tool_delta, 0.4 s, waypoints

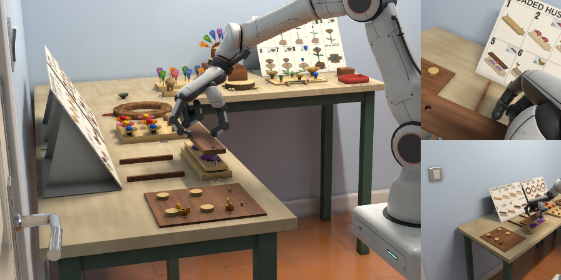R -38 479 1794, 7 96 -26, -97 0 -24, 31, tips 23 29 159, 24 99 156, 9 64 89, -14 61 79, -31 59 73. Base. Camera 562, -1 26 97, 100 3 0

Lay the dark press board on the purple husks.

R465479492501500500485t501519494i502485494m500500500r500501500l501500500 B500500500
